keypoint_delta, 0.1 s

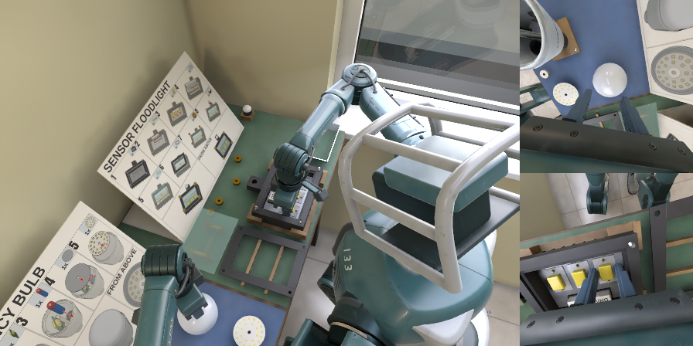R 29 905 521, -1 100 1, -35 0 -94, 30. L -189 820 249, 0 100 0, -62 0 78, 50. Base. Camera 1721, -4 82 57, 100 5 0

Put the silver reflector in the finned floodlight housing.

R500488500502500507498500495 L500500500 B500500500
